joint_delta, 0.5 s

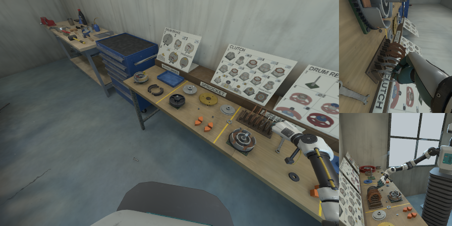R joints 10 48 76 87 -30 -104, 557 -545 89, 71 -41 -58, 57 81 14, 0, tips 15 42 124, 16 53 125, 6 44 68, -10 40 60, -21 40 54. Torso joints 428. Base. Camera 70 5 678, 65 10 -75, 15 -99 0

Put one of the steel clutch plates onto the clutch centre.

R414567656324508743500t503520492i504481491m500500496r499502497l500501497 B500500500
